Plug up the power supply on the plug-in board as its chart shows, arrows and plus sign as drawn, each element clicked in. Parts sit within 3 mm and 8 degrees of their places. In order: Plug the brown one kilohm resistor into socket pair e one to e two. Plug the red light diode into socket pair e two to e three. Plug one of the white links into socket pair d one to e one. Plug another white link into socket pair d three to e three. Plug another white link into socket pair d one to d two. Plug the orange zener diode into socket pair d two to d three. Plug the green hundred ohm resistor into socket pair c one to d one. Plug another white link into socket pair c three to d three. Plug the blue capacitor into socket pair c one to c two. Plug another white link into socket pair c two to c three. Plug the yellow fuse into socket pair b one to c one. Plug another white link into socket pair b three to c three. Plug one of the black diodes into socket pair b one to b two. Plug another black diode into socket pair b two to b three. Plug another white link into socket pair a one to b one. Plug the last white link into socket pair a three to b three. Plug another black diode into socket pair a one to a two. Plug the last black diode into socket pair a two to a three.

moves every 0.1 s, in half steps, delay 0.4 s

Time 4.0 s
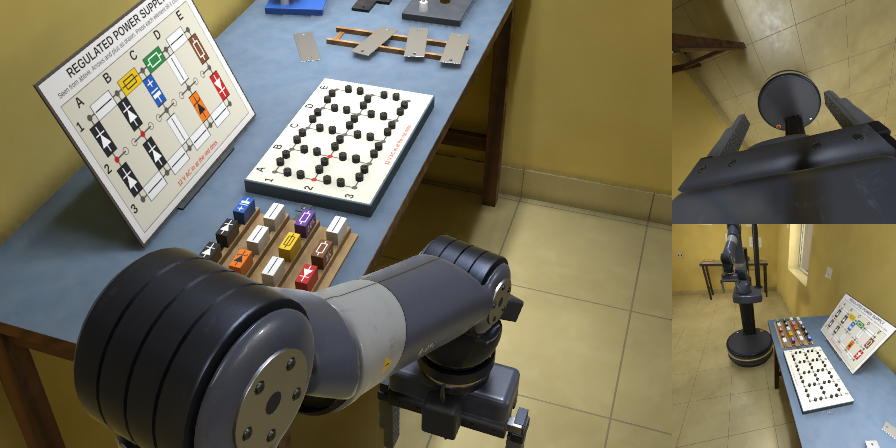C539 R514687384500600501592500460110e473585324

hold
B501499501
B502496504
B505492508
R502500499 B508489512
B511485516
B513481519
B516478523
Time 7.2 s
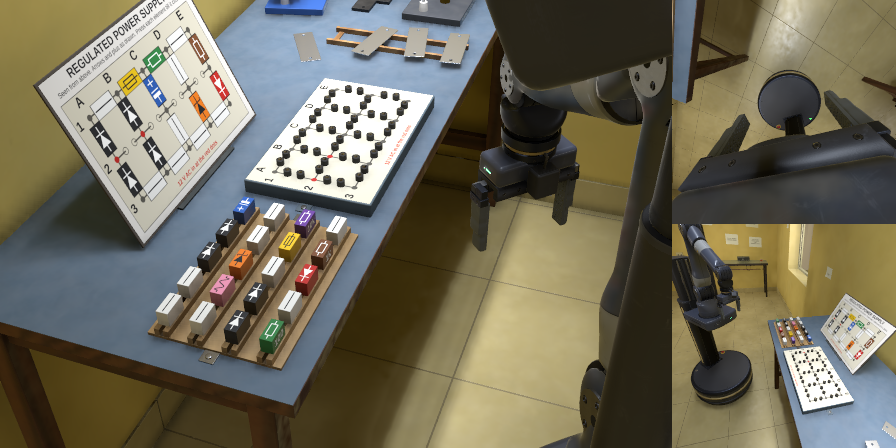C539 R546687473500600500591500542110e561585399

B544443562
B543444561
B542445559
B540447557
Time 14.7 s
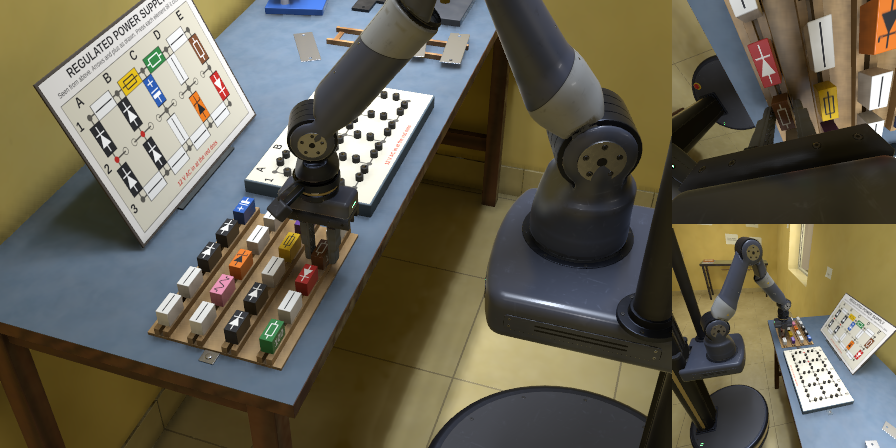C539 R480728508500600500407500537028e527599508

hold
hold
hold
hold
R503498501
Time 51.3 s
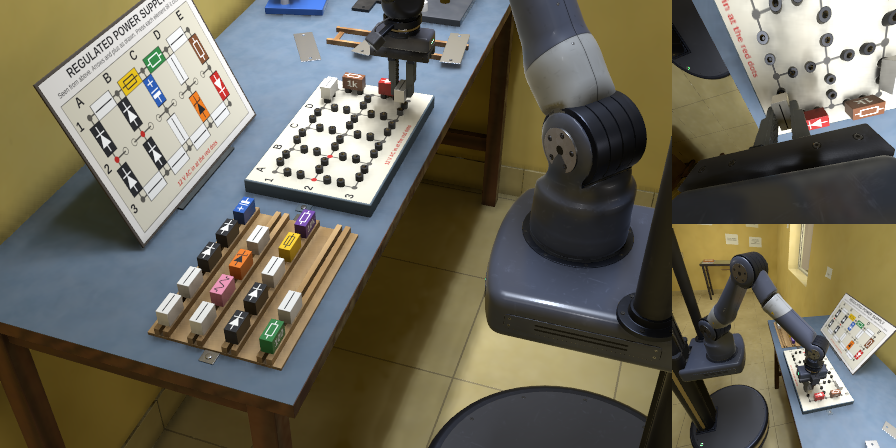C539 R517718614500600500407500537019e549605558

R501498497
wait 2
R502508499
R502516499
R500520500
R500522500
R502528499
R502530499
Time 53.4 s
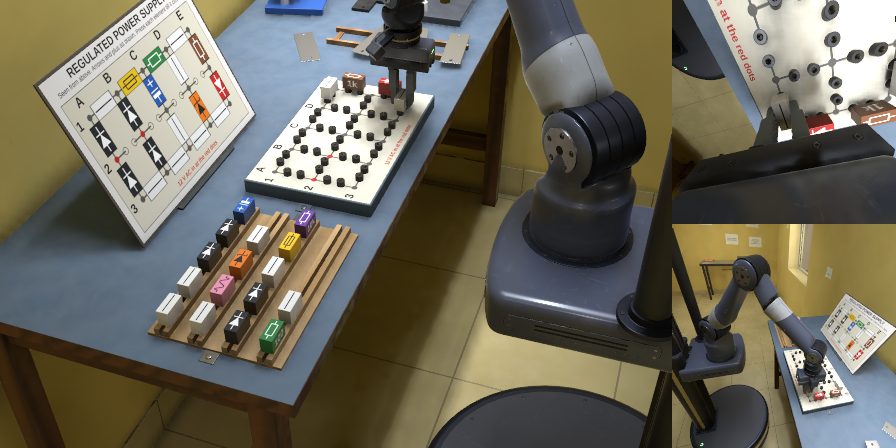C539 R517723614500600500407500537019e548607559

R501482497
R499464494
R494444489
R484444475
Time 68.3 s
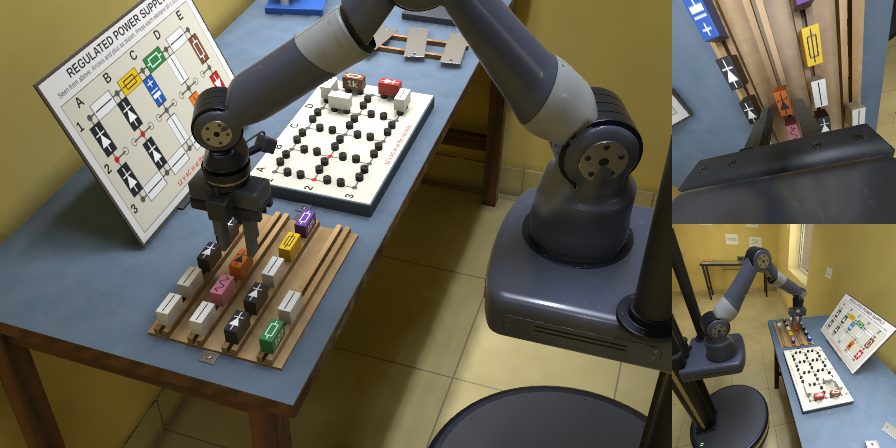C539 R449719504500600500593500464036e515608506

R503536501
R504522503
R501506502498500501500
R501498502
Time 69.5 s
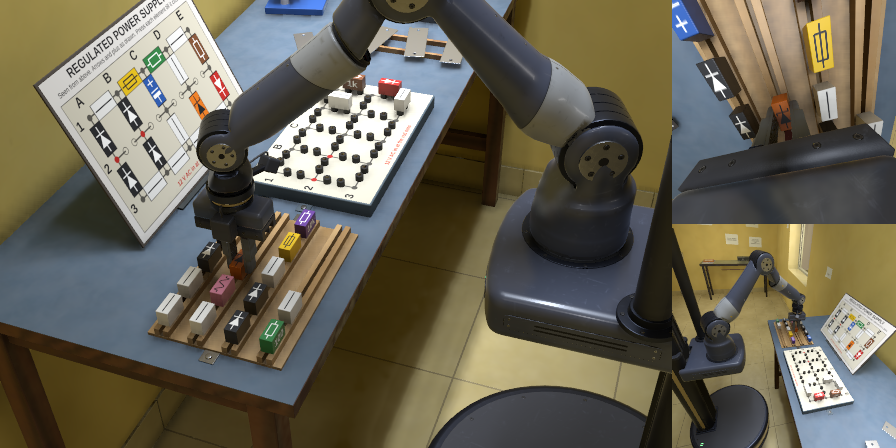C539 R449728504500600500593500464019e512612506

R506430506500498500500
R510422518500494500500
R516426530500488500500
R528448546499480498500
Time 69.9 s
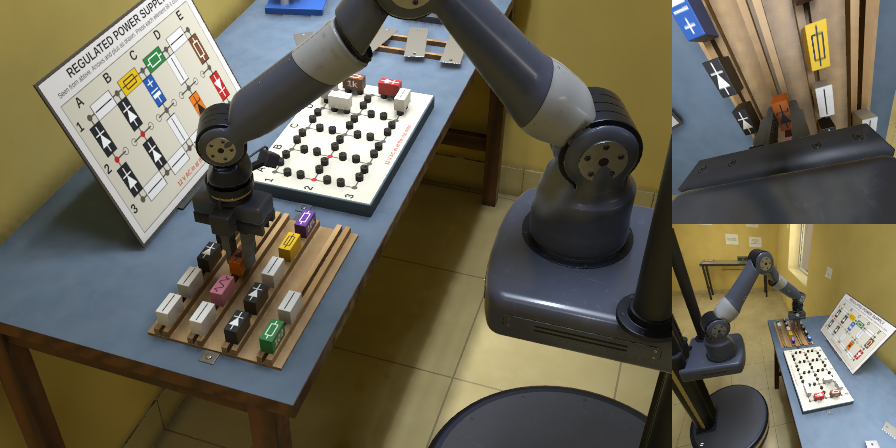C539 R449725504500600500593500464019e513611506

R535472560499474498500
R542488573500468500500
R547496582500464500500
R549498585500464500500
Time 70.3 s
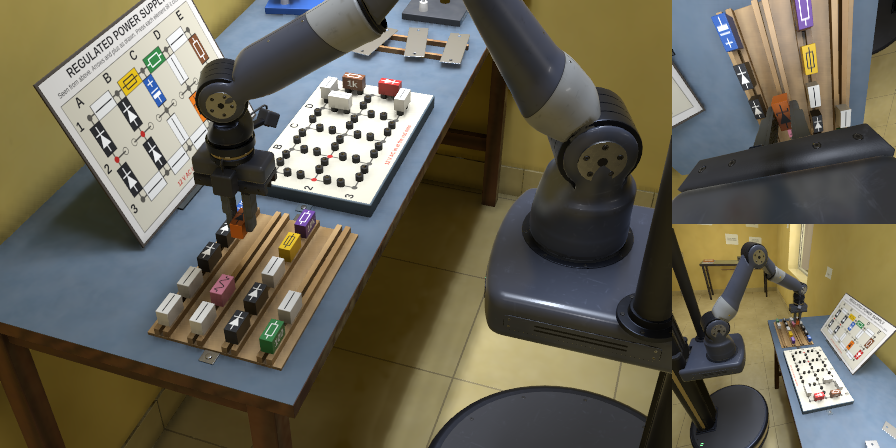C539 R451709508499600500595501470019e521604507

R550500587500464500500
R550498587502464499500
R549498585502462499500
R549498585500462500500
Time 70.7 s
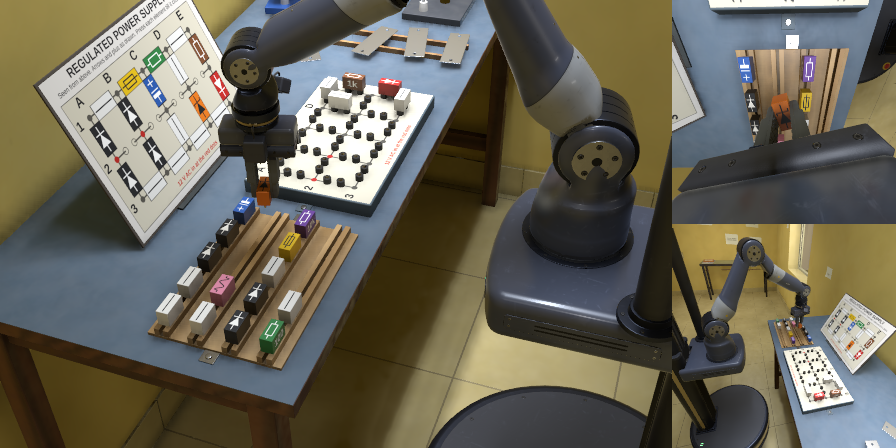C539 R459707522500600500600500490019e528599514

R549500585500462500500
R547500586500462500500
R549498585502462499500
R549498585502464499500
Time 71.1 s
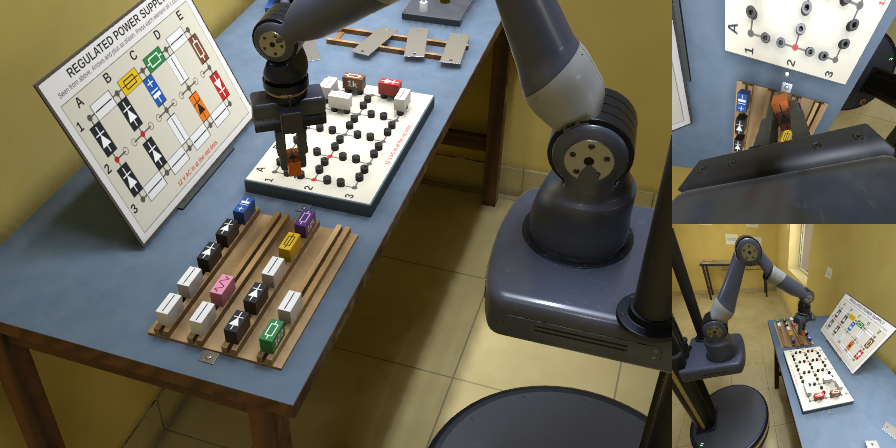C539 R469707541500600500598500518019e533597521

R549500585500462500500
R549500585500462500500
R549498585502464499500
R549498585502462499500
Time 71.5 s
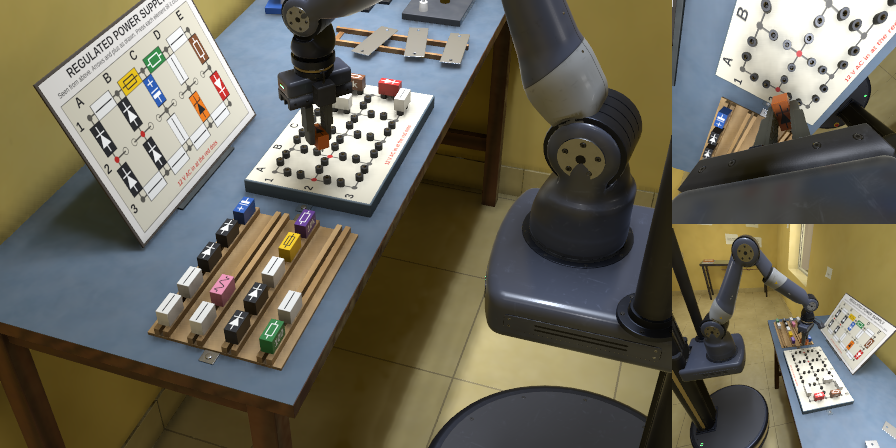C539 R480707562500600500588500548019e538596528

R546500584500462500500
R546500584500464500500
R548500583502464499500
R545506578502466499500
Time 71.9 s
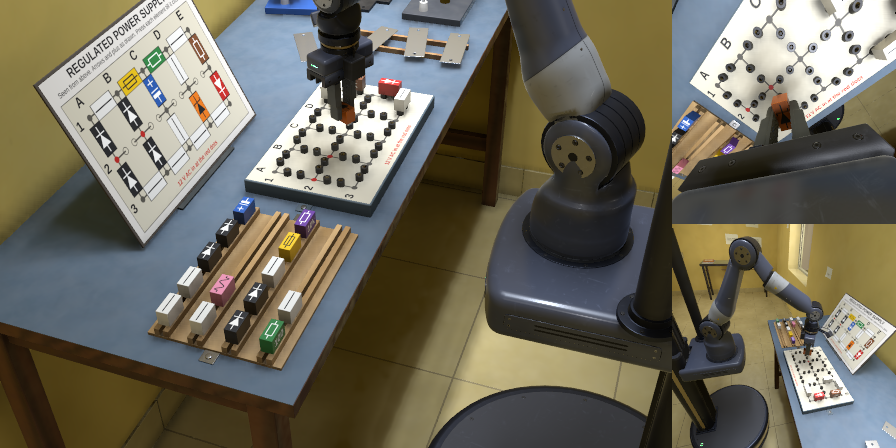C539 R490707581499600500572500570019e542597536

R539516567500470500500
R526536547500478500500
R516548530502486499500
R508542514502494499500
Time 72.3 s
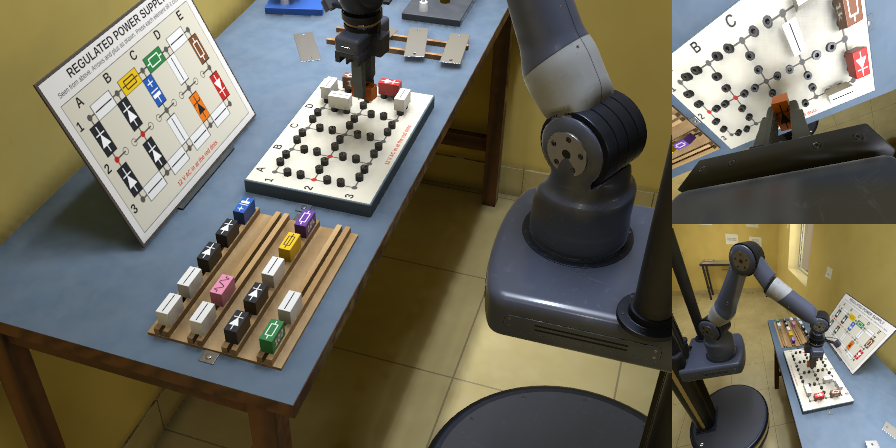C539 R499707597500600500553500585019e545599545

R505528504500498500500
R502514499
hold
hold
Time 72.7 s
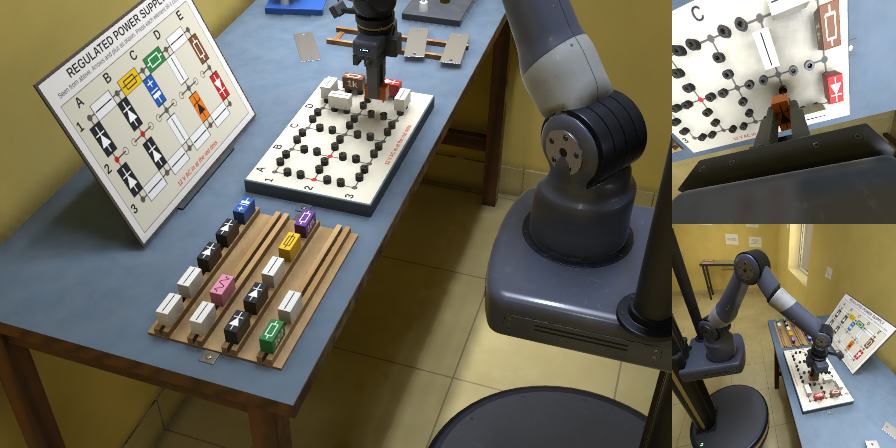C539 R505714608500600500538500593019e544604553

R502498499
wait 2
R501500497
hold
R499498498
hold
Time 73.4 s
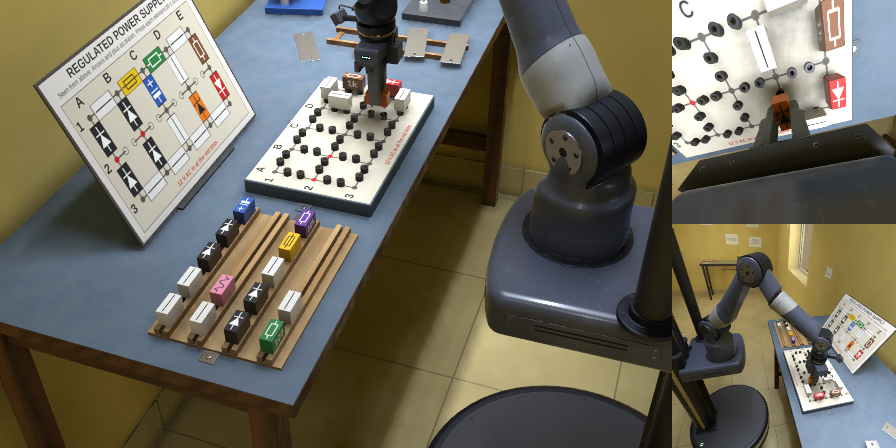C539 R505718609500600500537500593019e544606555

hold
hold
R502506499
R501514497
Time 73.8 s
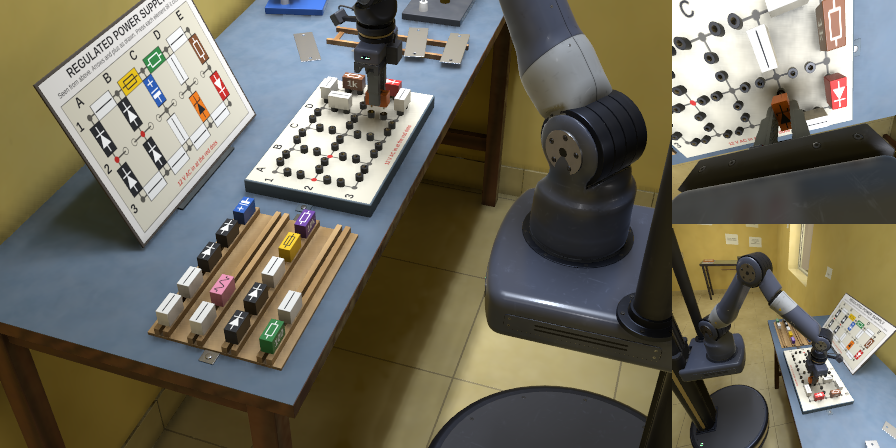C539 R505718609500600500537500593019e543606555

R499520498
R500524500
R502528499
R502530499
R502528499
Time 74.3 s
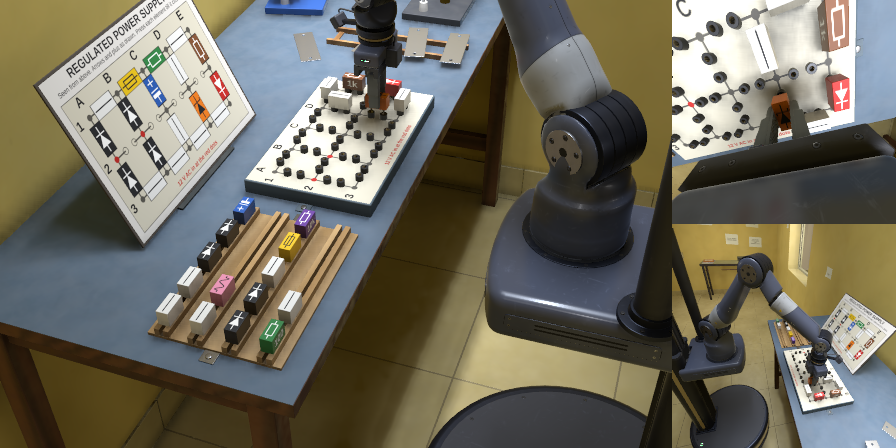C539 R505720608500600500537500593019e543606556

R502524499
R502510499
R502496499
R502492499
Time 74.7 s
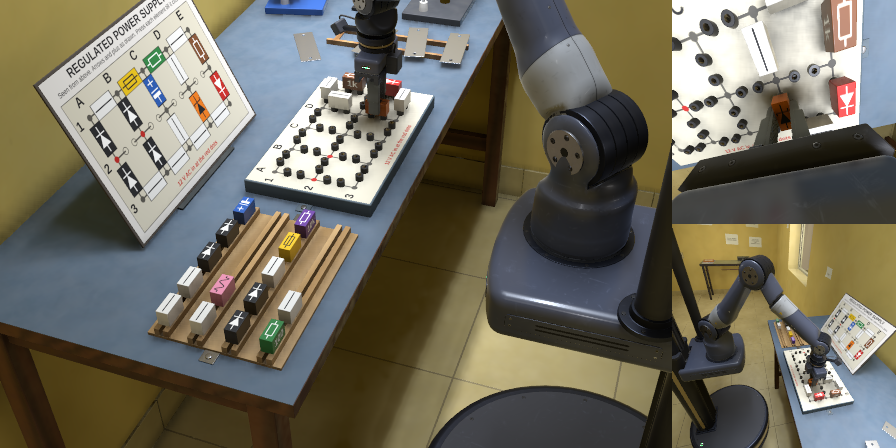C539 R505723608499600500537500593019e542608557

hold
hold
R502492499499500498510
hold
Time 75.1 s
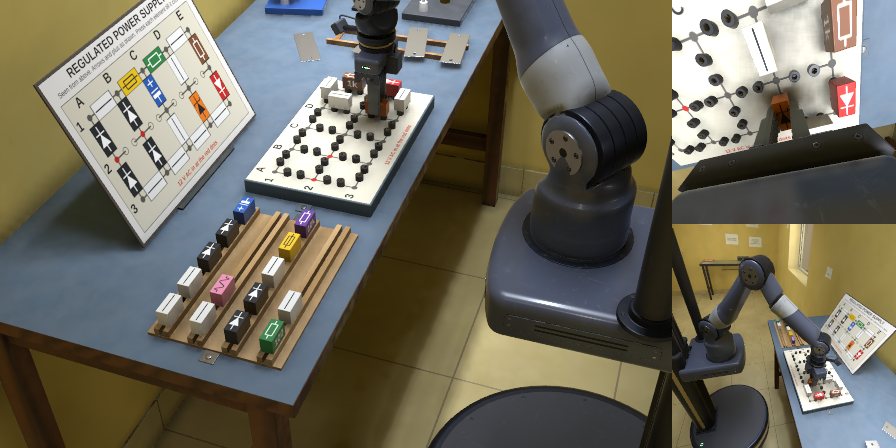C539 R505723608499600500537500593019e542608557

hold
hold
R501494497499500498507
R502482499
R500464496500498500500
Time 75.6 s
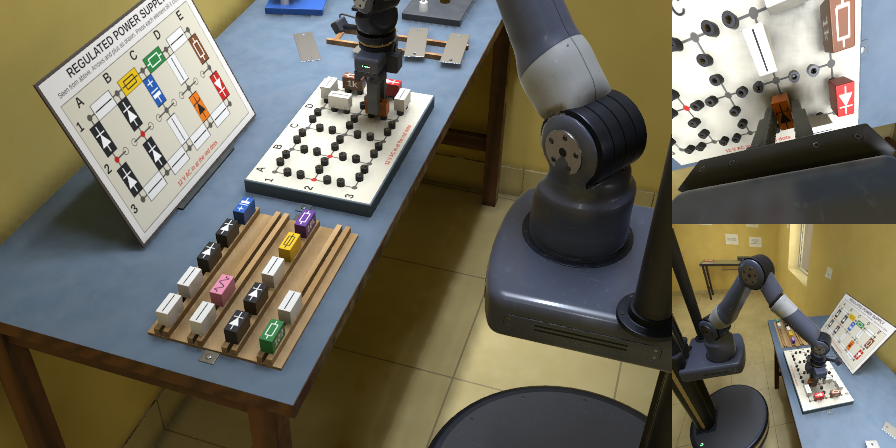C539 R505722609499600500537500593029e543607557

R497448486500496500500
R492446468500490500500
R486460446500484500500
R479480425500476500500
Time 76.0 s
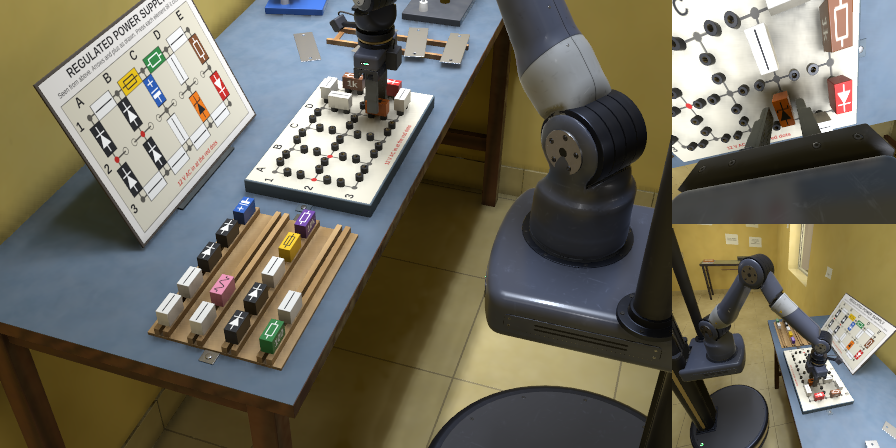C539 R505720608500600500537500593036e543607556

R474492407500470500500
R470498395500468500500
R468500392500466500500
R469500394500466500500
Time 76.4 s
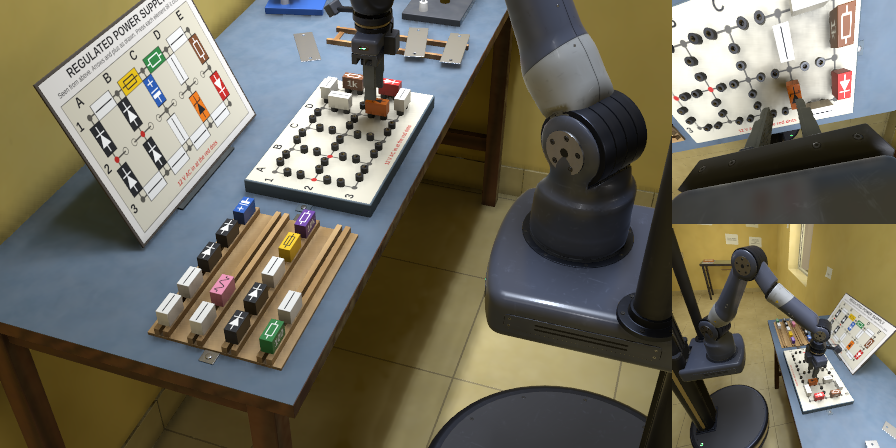C539 R503710602500600500530500595036e545601549

R469498394498466501500
R468498392498466501500
R468500392498466501500
R469500394500466500500
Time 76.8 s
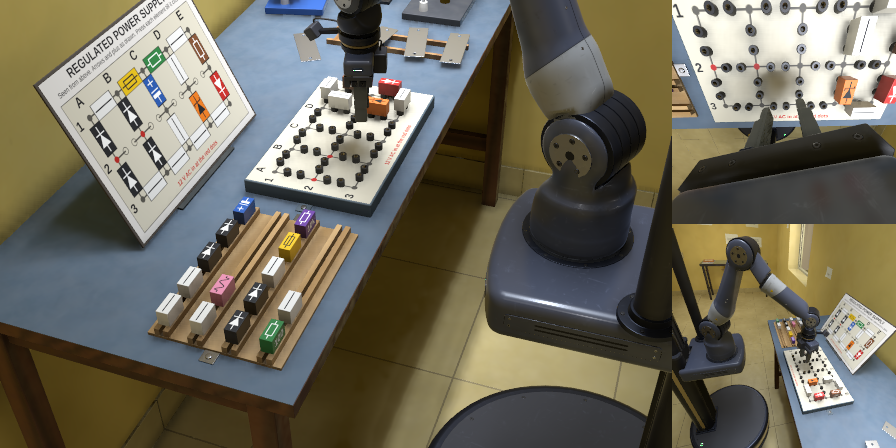C539 R498709583500600500510500599036e544596537

R469498394500466500500
R468500392498468501500
R469500394498468501500
R468498392498466501500
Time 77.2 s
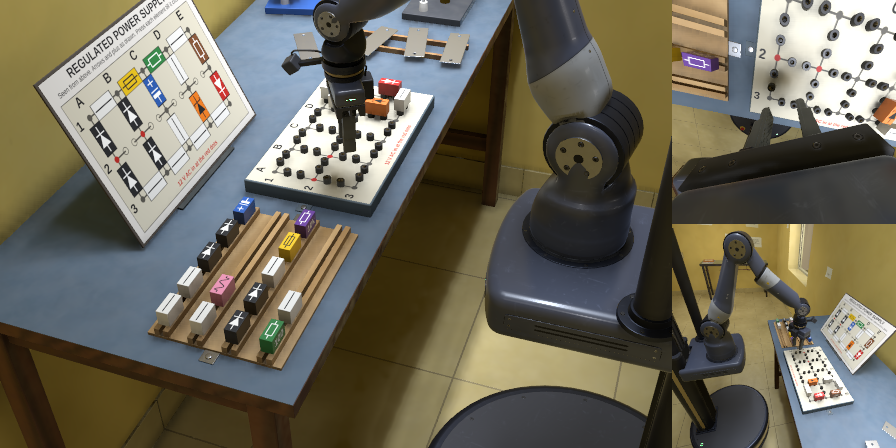C539 R490709557500600500481500598036e544593526

R467498393498466501500
R468500395498466501500
R468500395500466500500
R469500394499466498500
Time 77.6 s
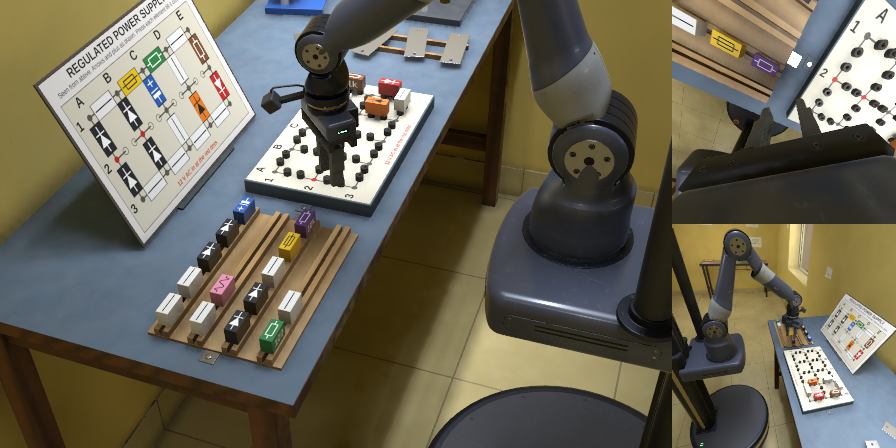C539 R483710534500600501458499591036e542592517

R468498395497466499500
R468498395498466501500
R469500394498466501500
R469504394498466501500
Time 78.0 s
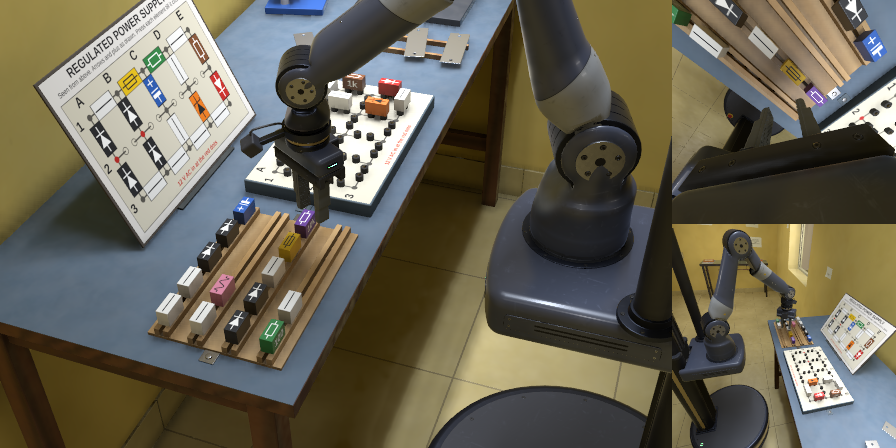C539 R476709510500600501436499577036e538593508

R469508398498468501500
R474520414500472500500
R479536432500478500500
R488540457498486501500
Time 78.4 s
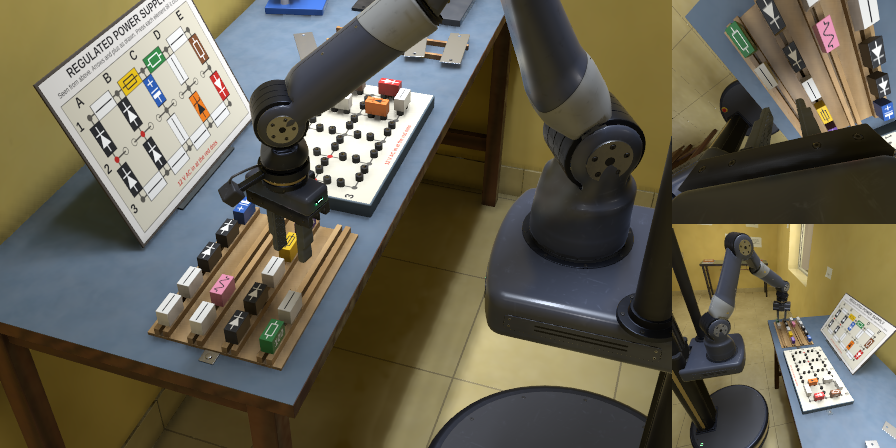C539 R470710487500600501418500558036e533596499

R496534480498494501500
R500520496
R501508502
hold
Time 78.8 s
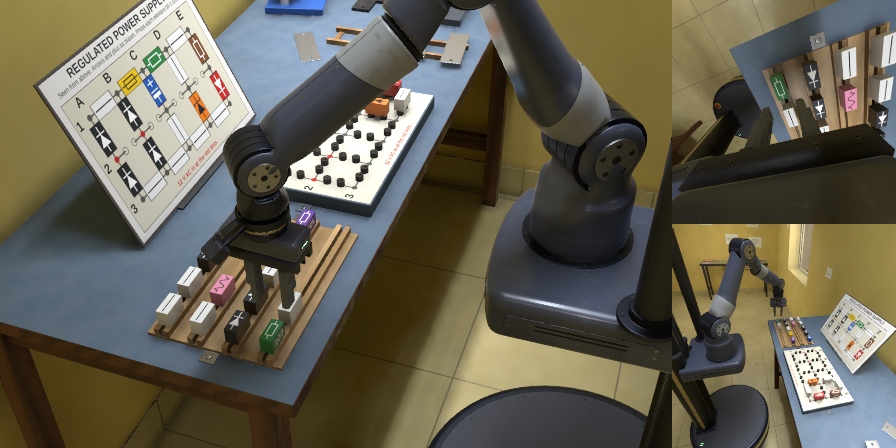C539 R464714467500600501408500539036e526602489

hold
hold
hold
hold
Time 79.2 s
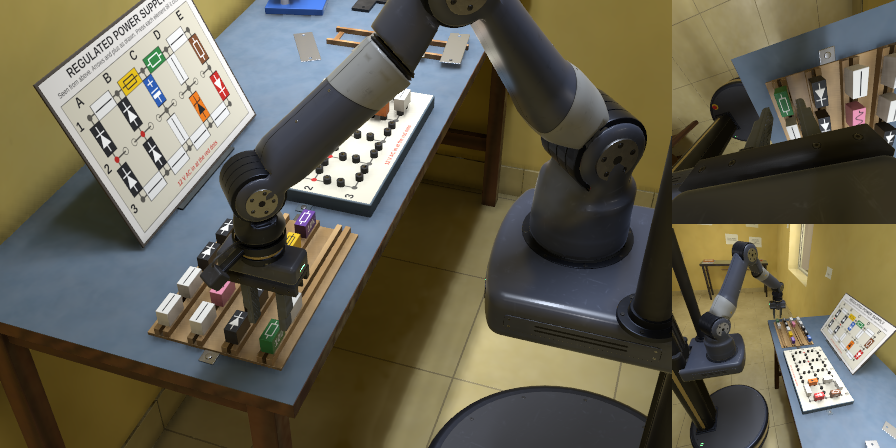C539 R463719465500600500407500537036e523605487

hold
R502498504
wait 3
R503516501
R503534501500500500492
R502540499
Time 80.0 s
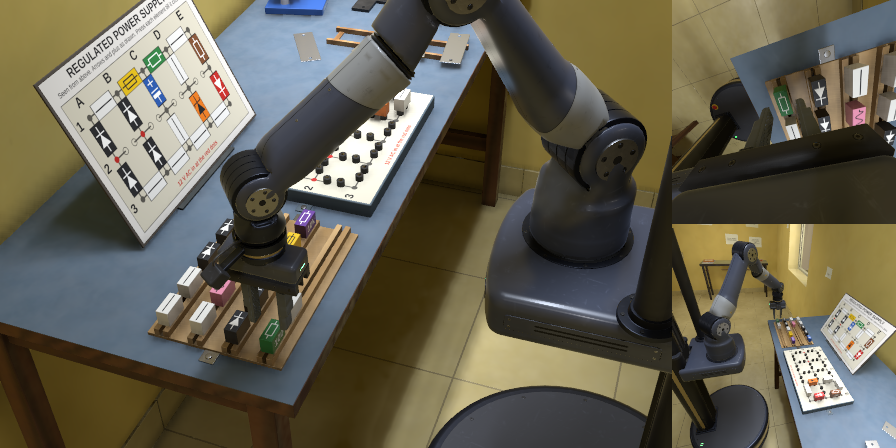C539 R463719465500600500407500537036e523605487

R500536500
R501522502
hold
hold
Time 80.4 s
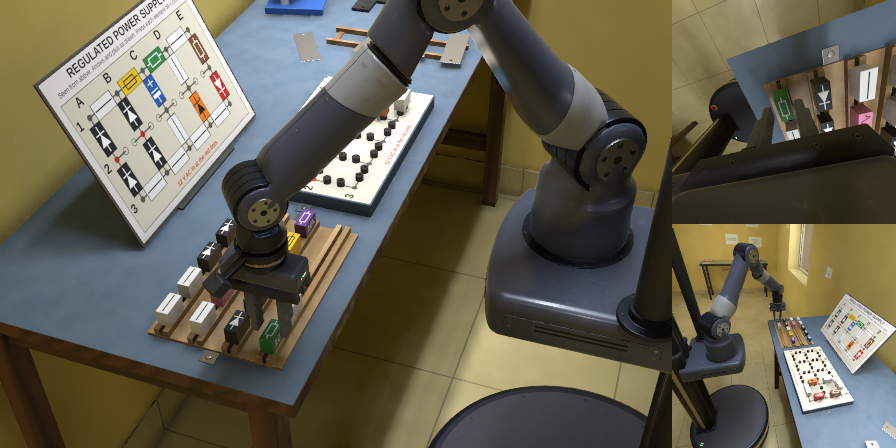C539 R463723465500600500407500537032e521606487

R503498501498500501482
hold
R501498502500500500500
hold
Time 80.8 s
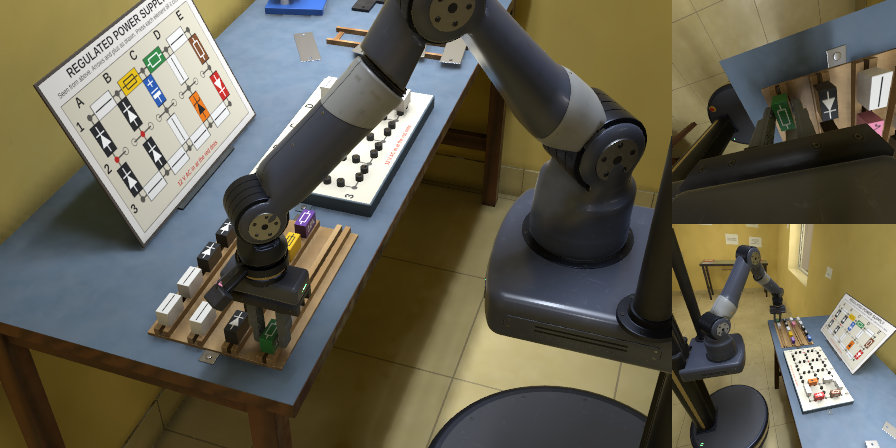C539 R463728465500600500407500537028e518609486

R503496501
R503488501
R501474502
R502450504
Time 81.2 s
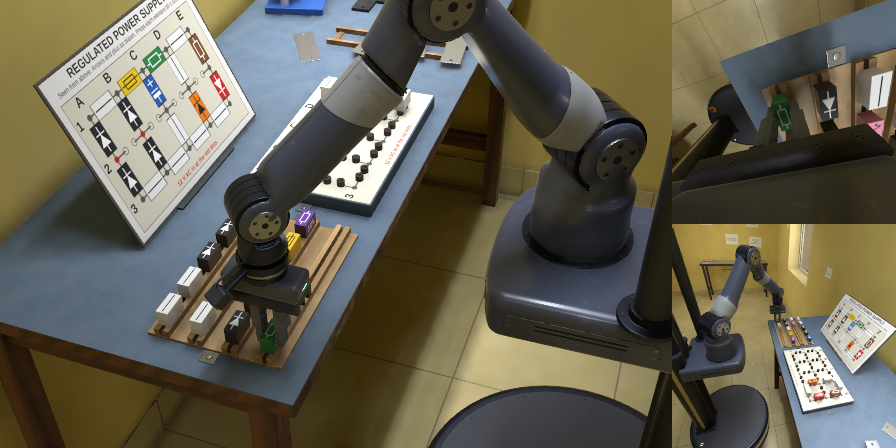C539 R463728465500600500407500537019e519609486

R502428508
R504422520
R506428536
R507448558
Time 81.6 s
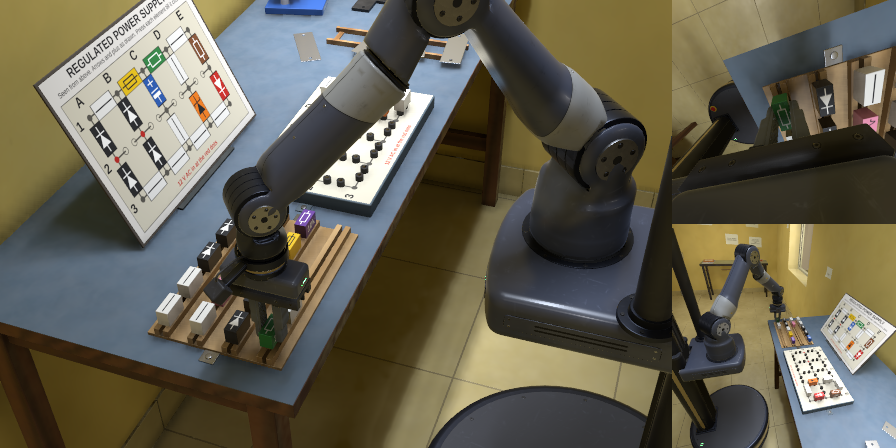C539 R463726465500600500407500537019e520608486

R510474577
R511492594
R512498605
R512500610
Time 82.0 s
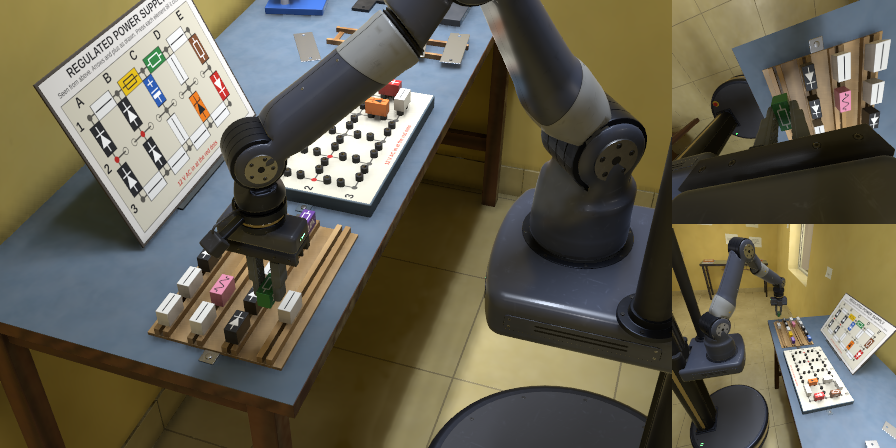C539 R464709470500600500407500537019e528600491

R513498611
R512498610
R512498610
R511498608
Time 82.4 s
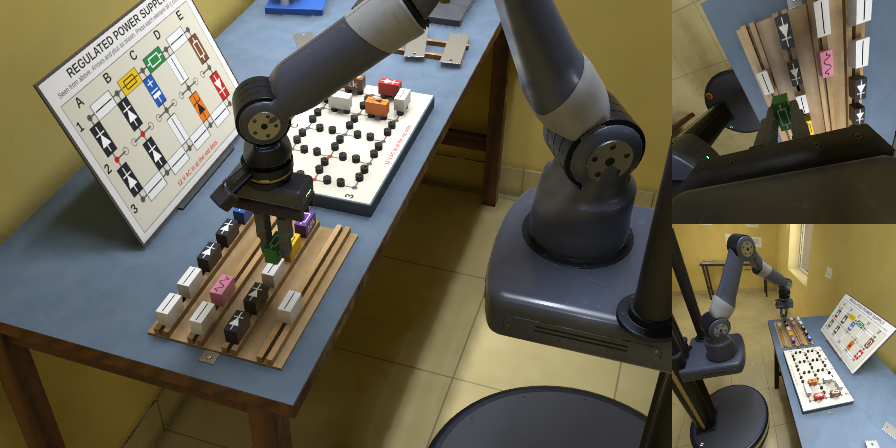C539 R465707491500600500407500537019e531597500

R511500608
R512500610
R512498610
R512498610
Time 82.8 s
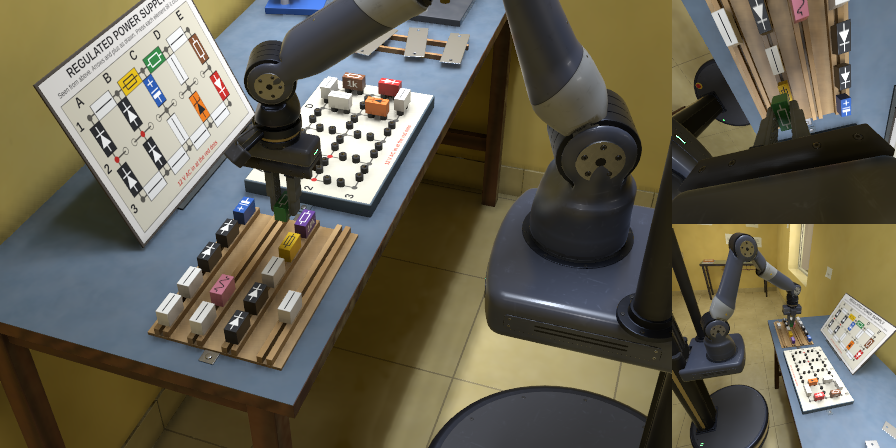C539 R467707512500600500407500537019e533595509

R512498610
R513500607
R513500607
R512498610
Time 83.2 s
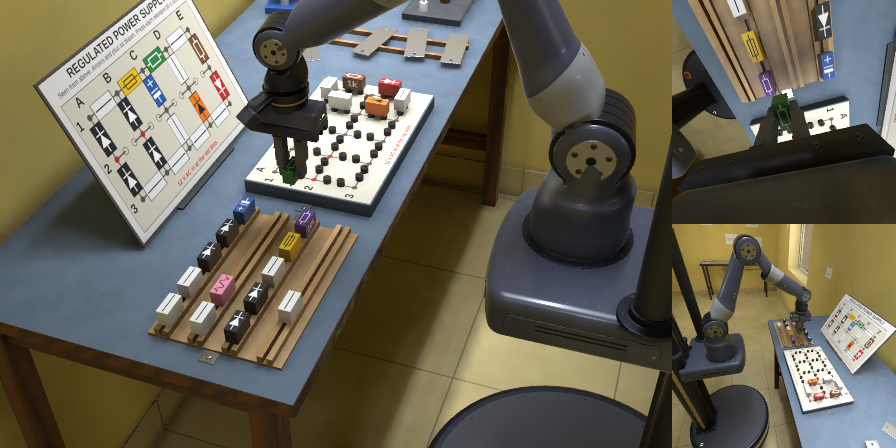C539 R469707539499600500407500537019e534596519

R511498608
R511498608
R511500608
R511500608500500500500
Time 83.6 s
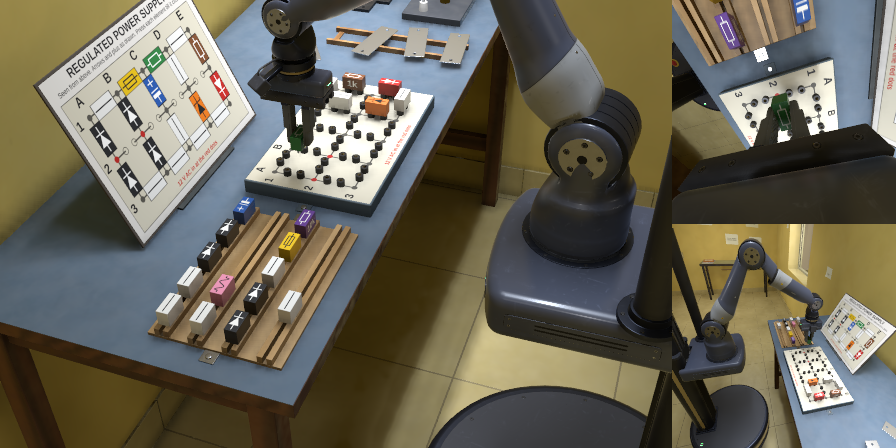C539 R471707559500600500407500537019e533599529

R512500605
R511504599
R511512587
R509530566
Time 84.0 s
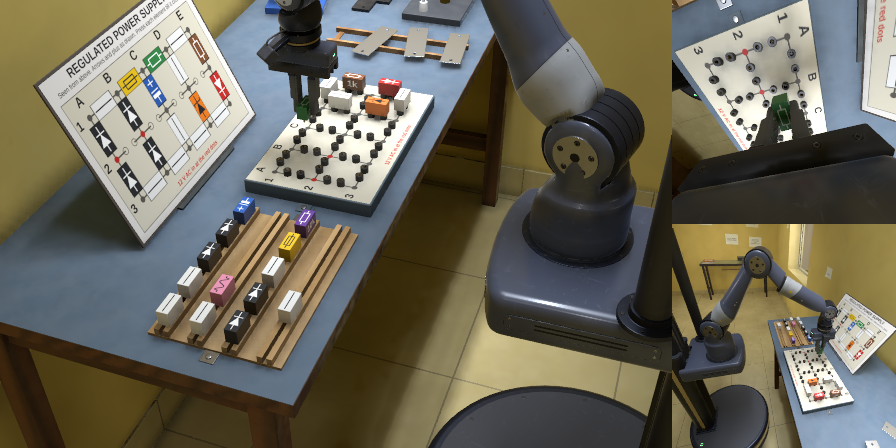C539 R473707586500600500407500537019e532604541

R504544541
R502542520
R503530505
R502514499
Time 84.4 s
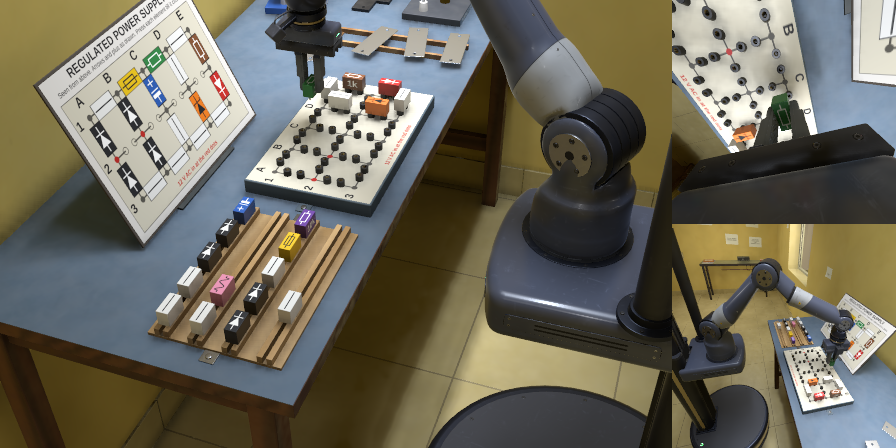C539 R475709606500600500407500537019e530612553

hold
R502498499
hold
hold
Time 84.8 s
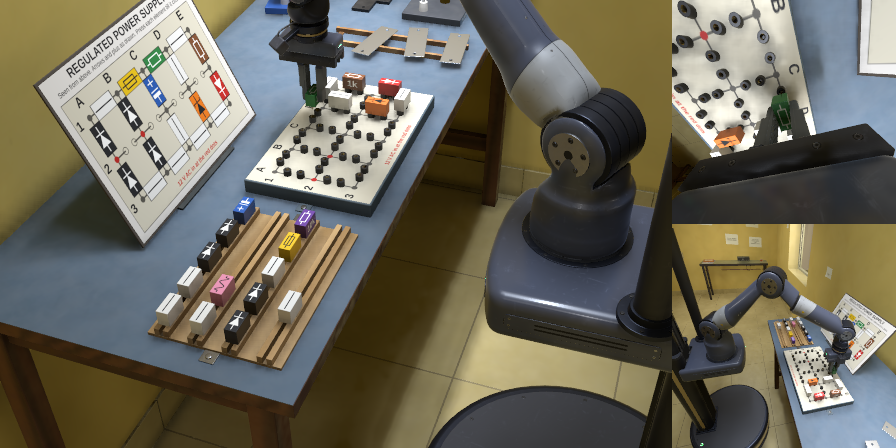C539 R475718610500600500407500537019e528618558

hold
R501498497
R502498495
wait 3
R502508499
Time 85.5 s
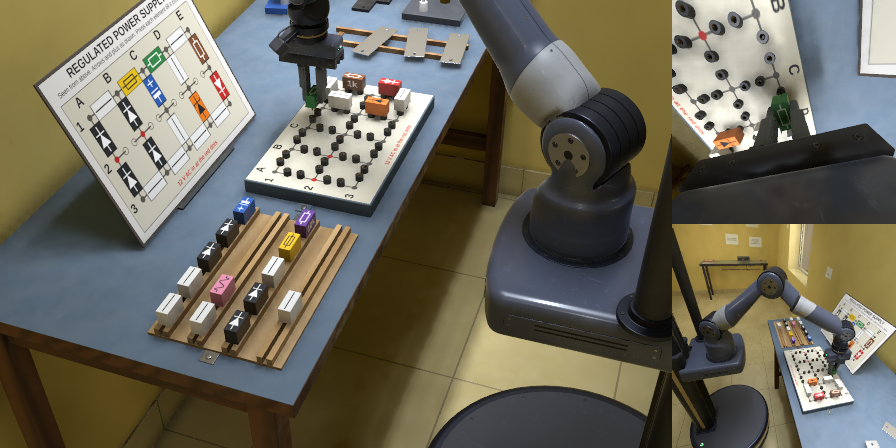C539 R475718610500600500407500537019e528618558

R501518497
R501522497
R500522500
R502528499
R502530499
